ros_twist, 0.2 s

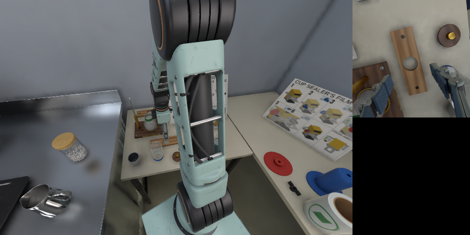R 408 -60 104, -1 0 -100, -96 27 1, 77. Base. Camera -9 96 669, 61 -34 -71, -48 -88 0

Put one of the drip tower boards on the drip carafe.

twist: {linear: {x: 0.001, y: 0.001, z: -0.077}, angular: {x: 0.00, y: 0.00, z: 0.00}}
gripper: {position: 0.077}
cmd_vel: {linear: {x: 0.000, y: 0.000}, angular: {z: 0.00}}
